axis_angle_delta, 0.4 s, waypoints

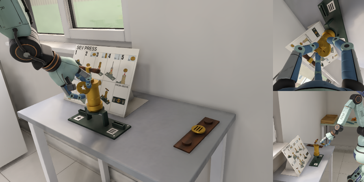R 427 117 202, 69 -7 -72, -24 92 -31, 35, tips 0 -8 146, 31 17 149, -30 15 148. Base. Camera -107 -400 470, 79 47 -39, 48 -88 -8

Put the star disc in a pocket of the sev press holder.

position: -0.8 7.0 -2.2; rotation: 0.57 -0.04 -0.82 33.3; gripper: 2.0; index: -0.7 -0.2 -0.1; middle: 0.5 -0.1 -0.1
base: 0.0 0.0 0.0
